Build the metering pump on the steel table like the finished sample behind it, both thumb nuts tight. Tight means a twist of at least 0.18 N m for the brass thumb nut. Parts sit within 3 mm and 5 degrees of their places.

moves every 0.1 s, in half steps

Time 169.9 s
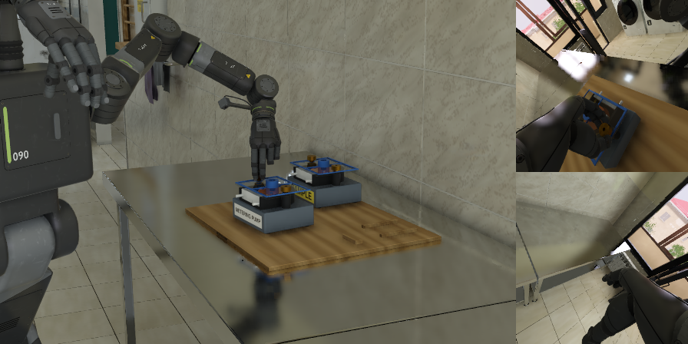C513 R431537549500600500576500435096t515488623i521606624m504606625r487607622l472604602e352533540 L501619758500600500500500600018t515469624i524435625m506436625r490457556l478458551e438533776

Lt501493498
L498498498500496500500t501494499i499504499
L498498498500486500500t500498500i500501500m500501500l500499500
L498496498500468500500t500501500i500499500m500499500e474492504
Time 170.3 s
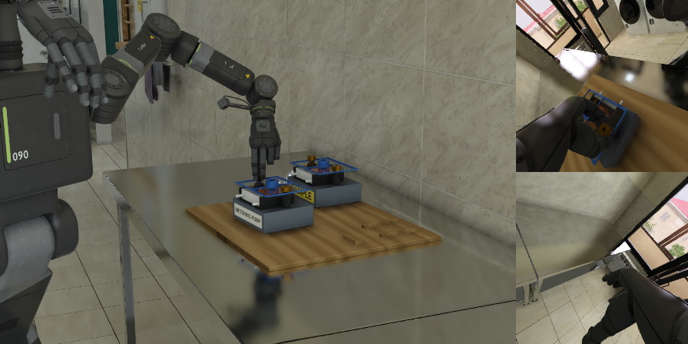C513 R431537549500600500576500435096t515488623i521606624m504606625r487607622l472604602e352533540 L501619757500600500496500600019t515470624i524435625m506436625r490457556l478459551e438533776

L498498498500436500500t500501500i500498500m500498500
L498498498500410500500t501502500i500498500m500498500
L496496498500394500500t501502500i500497500m500497500
L496496496500392500500t501503500m500497500
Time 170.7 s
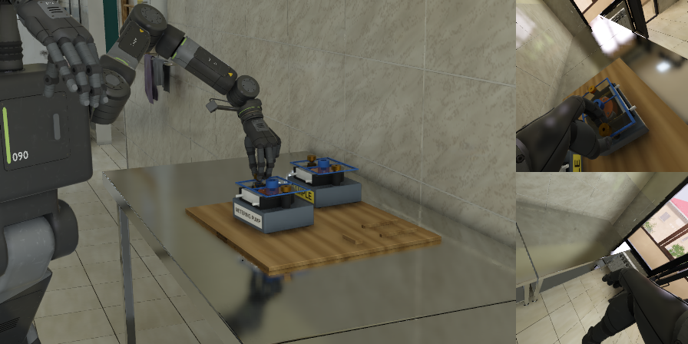C513 R431537549500600500576500435096t515488623i521606624m504606625r487607622l472604602e352534540 L500619758499600500444500583024t515472624i524433626m507433625r490457556l478458551e428526775

L498498496500390498500
L500498496500392498500t500502500i500499500r500502502l500501501
L502498498500394500500r500502504l501502505
L502498498502392500500t500501500l500502503
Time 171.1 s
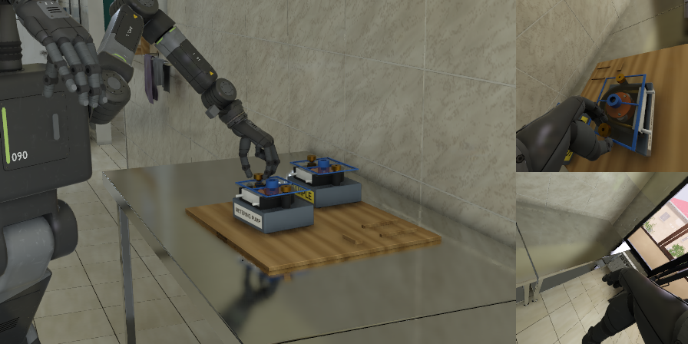C513 R431537549500600500576500435096t515488623i521606624m504606625r487607622l472604602e352533540 L500619757500600499403500522029t515475624i524431626m507431625r490459558l478459553e426513768

L502498496502392500500r500501507l501502505e566444438
L500498496502392500500l501501504
L502498498502392498500l501501504
L500498498502390500500r500500502e588480432
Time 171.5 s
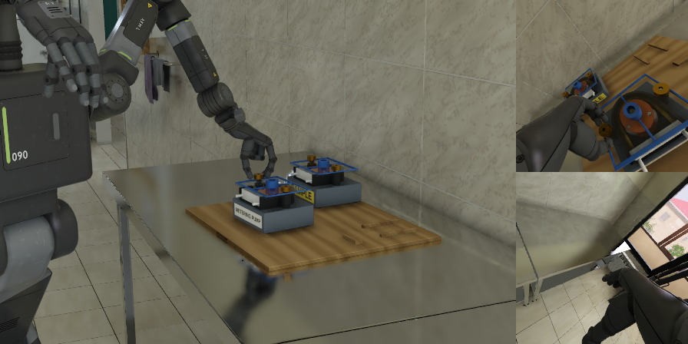C513 R431537549500600500576500435096t515488623i521606624m504606625r487607622l472604602e352533540 L500619757500600499414500449029t515475624i524431626m507431625r490460565l479461559e441503756

L500498498500392500500e574498452
L500498498500392500500e558516478
L500500498500394500500
L498500500500392502500
